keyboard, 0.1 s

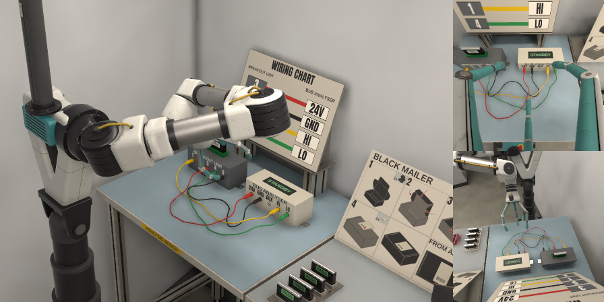R 22 1038 1781, 49 74 45, 31 33 -89, 120, tips 0 -66 200, 58 33 200, -57 33 199. Camera 2122, 1 49 87, 100 -1 0

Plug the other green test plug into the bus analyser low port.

esc
